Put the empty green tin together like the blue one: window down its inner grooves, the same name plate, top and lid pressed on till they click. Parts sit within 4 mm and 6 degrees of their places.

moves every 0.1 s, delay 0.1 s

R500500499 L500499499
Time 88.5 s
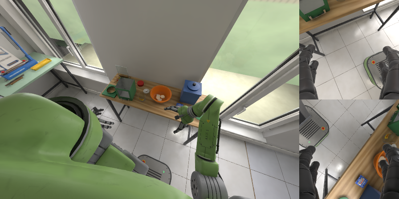C554 R537642311456588516467468588126t518426647i518574647m482574647r482426647e553619232 L421668325545580540568499426126t518574647i518426647m482426647r482574647e458624260 E522555

R506503504500499499500
R515508513500498497500
R526513523500497495500
R533518530500496493500
R539520534500496492500
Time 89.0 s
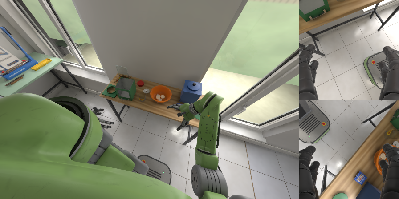C554 R544646317460590514462470587126t518426647i518574647m482574647r482426647e555619237 L421668325545580540568499426126t518574647i518426647m482426647r482574647e458624260 E522555

R542520534500495491500
R546518529501495491500
R549515524502495491500
R552511518502495490500
R555508513502495490500
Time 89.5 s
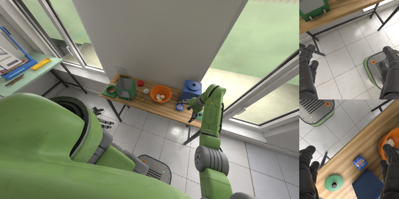C554 R567656332472595511450476583126t518426647i518574647m482574647r482426647e561616253 L421668325545580540568499426126t518574647i518426647m482426647r482574647e458624259 E522555

R557505508502496490500
R558503504502496491500
R558502502502495491500e518491510
R558501501502495491500e519490510
R557501501502495491500e520491510
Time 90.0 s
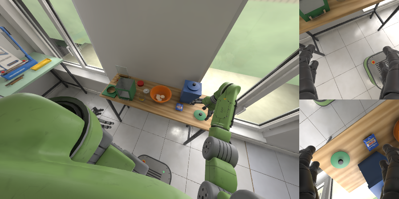C554 R596659336485598511440483578126t518426647i518574647m482574647r482426647e570612261 L421669325545580540568499426126t518574647i518426647m482426647r482574647e458624260 E522555

R557502501502495491500e521492509
R558501501502496491500
R558500502502496491500
R557501502502495491500
R557501501502495490500 L500500499
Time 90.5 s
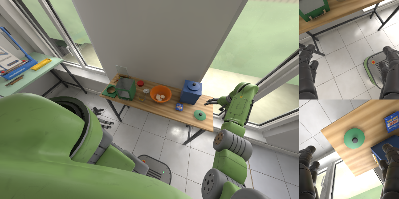C554 R626659337498599512432490572126t518426647i518574647m482574647r482426647e582607266 L421668325545580540568499426126t518574647i518426647m482426647r482574647e458624260 E522555

R557501501502495490500
R556501501502496491500
R550501501502496492500
R540500501502497493500
R525500500501498495500
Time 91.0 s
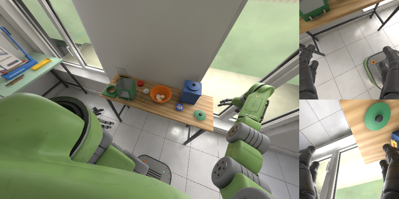C554 R653660338511598515425498566126t518426647i518574647m482574647r482426647e594601270 L421668325545580540568499426126t518574647i518426647m482426647r482574647e458624259 E522555

R511499499
hold
R498499500501500499500
hold
R499499499
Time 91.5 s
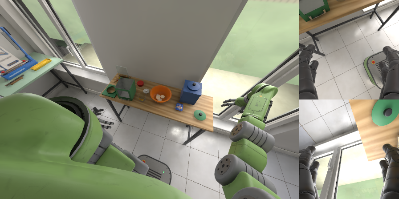C554 R658661338514598516424500565126t518426647i518574647m482574647r482426647e597599271 L421668325545580540568499426126t518574647i518426647m482426647r482574647e458624260 E522555

R504493494500501500500
R511485487500503500500
R519475479500505500500
R525469472500507500500
R528465468500508500500
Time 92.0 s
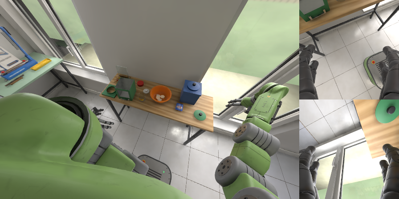C554 R663654332515598515427500569126t518426647i518574647m482574647r482426647e599598269 L421668325545580540568499426126t518574647i518426647m482426647r482574647e458624259 E522555

R528464467500508500500e515479489 Le500501500
R525467471500507500500
R520474477500505500500
R512484485499503500500
hold
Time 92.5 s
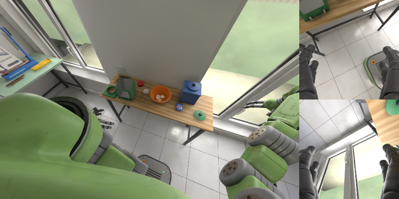C554 R676639318516598514436500577126t518426647i518574647m482574647r482426647e605591263 L421669325545580540568499426126t518574647i518426647m482426647r482574647e458625260 E522555

hold
hold
hold
R499498499
hold
B502504500
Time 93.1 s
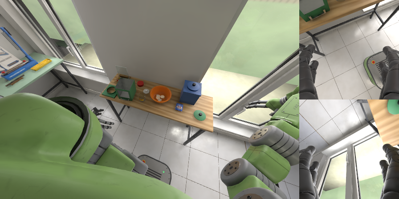C554 R677638318516598513436500577126t518426647i518574647m482574647r482426647e606589263 L421669325545580540568499426126t518574647i518426647m482426647r482574647e458625260 E522555

B505511501
B508519501
R496498502500500500500 B511527501
B515534501
B518541502
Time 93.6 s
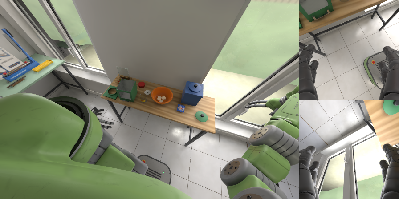C554 R676639318516598513436500577126t518426647i518574647m482574647r482426647e604589264 L420669326544580540568500426126t518574647i518426647m482426647r482574647e456625261 E522555

R497499501 B520547502
B522552502
B524557503
B526561503
B528565503
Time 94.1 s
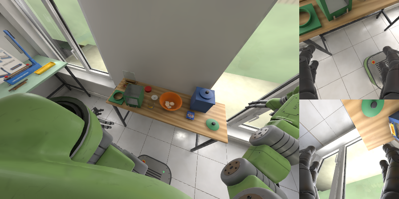C554 R676638318516598513436500577126t518426647i518574647m482574647r482426647e606589263 L420669325544580540568499426126t518574647i518426647m482426647r482574647e457625260 E522555

B529567503
B530569503
B530570503
B530570503
B529569503
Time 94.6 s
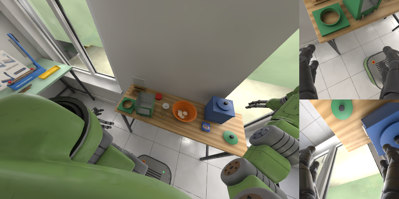C554 R677638318516598513436500577126t518426647i518574647m482574647r482426647e606589263 L421669325545580540568499426126t518574647i518426647m482426647r482574647e458625259 E522555

B529567503
B528564503
B526560503
B524556503
B522551502
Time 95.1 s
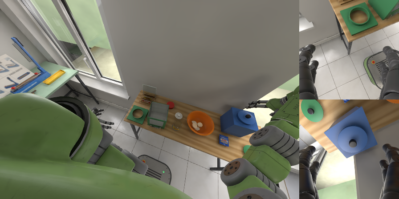C554 R677638317516598513436500577126t518426647i518574647m482574647r482426647e607589262 L421669325545580540568499426126t518574647i518426647m482426647r482574647e458625259 E522555

B519545502
R501499497 B516539502
B514532502
B511525501
B507517501
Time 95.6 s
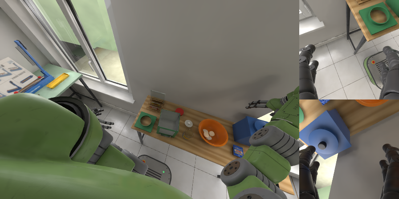C554 R677638317516598513436500577126t518426647i518574647m482574647r482426647e607589262 L421669325545580540568499426126t518574647i518426647m482426647r482574647e459625259 E522555

B504509500
hold
hold
hold
hold
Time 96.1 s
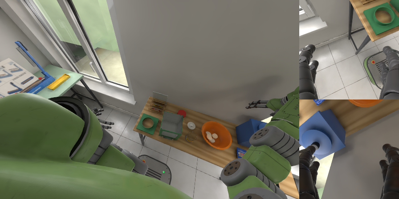C554 R677638317516598513436500577126t518426647i518574647m482574647r482426647e606589262 L421669325545580540568499426126t518574647i518426647m482426647r482574647e458625259 E522555

hold
hold
hold
hold
hold
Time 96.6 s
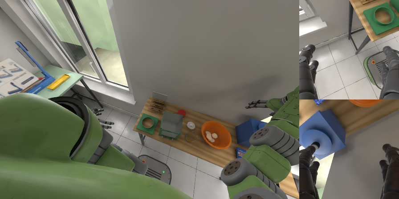C554 R677638318516598513436500577126t518426647i518574647m482574647r482426647e606589263 L421669325545580540568499426126t518574647i518426647m482426647r482574647e458625259 E522555

hold
L509500510500504500500t500494500i500506500m500506500r500494500
L518501523500508501500t500489500i500511500m500511500r500489500
L527502535500511501500t500488500i500512500m500512500r500488500
L532502542500513501500t500491500i500511500m500511500r500489500
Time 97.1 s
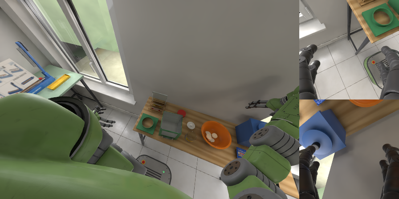C554 R677638318516598513436500577126t518426647i518574647m482574647r482426647e606589263 L424669330546580537563499423120t518568647i518432647m482432647r482568647e457625261 E522555

L536502546500514502500t500493500i500511500m500511500r500489500
L537502546500515502500t500495500i500511500m500511500r500489500
L538501545501515501500t500495500i500511500m500511500r500489500
L539499544501515501500t500494500i500511500m500511500r500489500
L541498542501515501500t500493500i500511500m500511500r500489500
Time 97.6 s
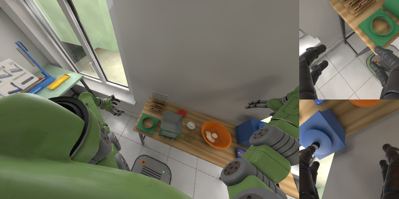C554 R677638318516598513436500577126t518426647i518574647m482574647r482426647e606589263 L443671351552582524542500409091t518556647i518449647m482449647r482551647e451625271 E522555

R499499499e501498501 L543496540501515502500t500492500i500511500m500511500r500489500e499498537
L546495536501515502500t500491500i500512500m500512500r500488500
L548493534501515502500t500491500i500512500m500512500r500488500
L550490531502515501500t500491500i500512500m500512500r500488500
L552489527502516501500t500491500i500512500m500512500r500488500
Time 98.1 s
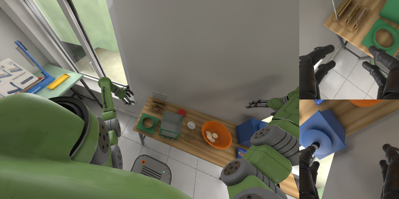C554 R677637317516598513436500577126t518426647i518574647m482574647r482426647e606588262 L466668371553584510516501401063t518544647i518465647m482465647r482535647e451622290 E522555

L553487523501515501500t500488500i500506500m500506500r500494500
L554486521501515501500t500488500i500505500m500505500r500495500
L554485519501515501500t500488500
L554485518502515501500t500491497i500516495m500516495r500484495
L554484518502514501500t500498500i500501500m500501500r500499500
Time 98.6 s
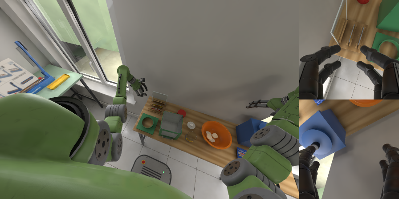C554 R677637317516598513436500577126t518426647i518574647m482574647r482426647e606588262 L493663382552585496489502401035t518527647i518476647m482476647r482524647e460614308 E522555

L552485516501514501500t500499500
L544487513501512501500i500493502m500493502r500507502
L533489510501509501500
L517493505
L505496501501501500500
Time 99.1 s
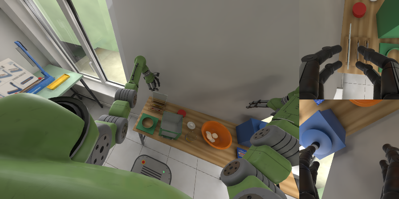C554 R676637317516598513436500577126t518426647i518574647m482574647r482426647e605588262 L517657389548586485467502406030t518523647i518478647m482478647r482522647e472601322 E522555

hold
hold
hold
hold
L498500499
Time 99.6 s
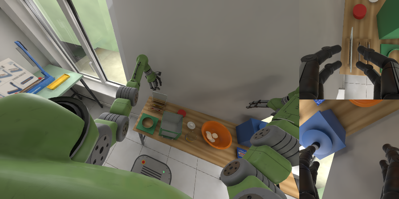C554 R677637317516598513436500577126t518426647i518574647m482574647r482426647e606588262 L519656390548587485466503406030t518523647i518477647m482477647r482523647e473601323 E522555

hold
hold
L498498498
hold
hold
